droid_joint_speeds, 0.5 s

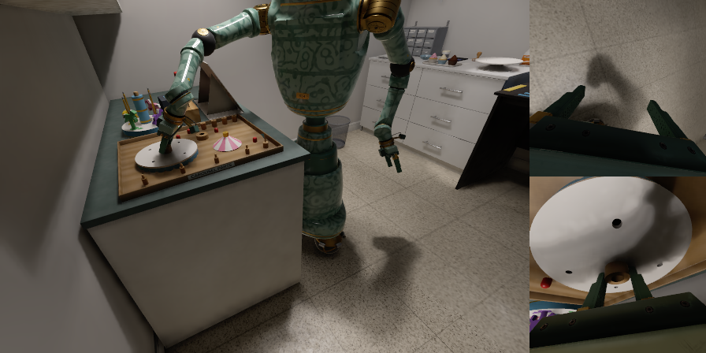R joints 89 19 -119 49 -130 77 -97, 651 -314 848, 24 -44 -86, 87 49 -1, 39. L joints -47 15 -13 67 -53 -38 31, -123 392 543, 8 46 -89, 84 45 31, 110. Torso joints 337. Base. Camera 1104 468 1233, -67 -49 -55, -56 83 -6

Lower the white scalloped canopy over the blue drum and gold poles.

[0.39, 0.15, -0.05, 0.39, 0.04, 0.27, -0.08, 0.73, 0.00, 0.00, 0.00, 0.00, 0.00, 0.00, 0.00, 0.00, 0.000, 0.000, 0.000, 0.000]
